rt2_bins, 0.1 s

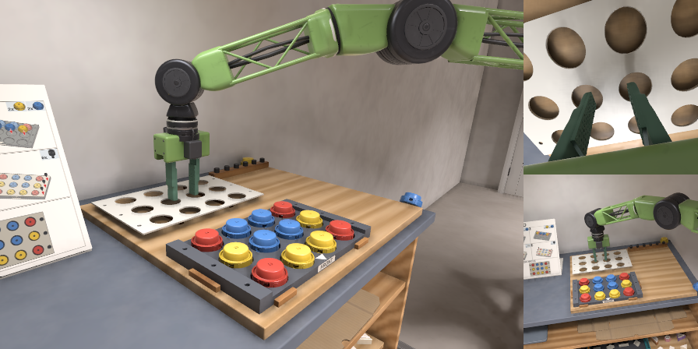R 1196 9 37, 0 0 -100, -67 -75 0, 44. Base. Camera 1042 732 301, -2 -96 -28, -100 1 5

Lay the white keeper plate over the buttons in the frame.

0 128 128 126 128 128 128 146 128 128 128
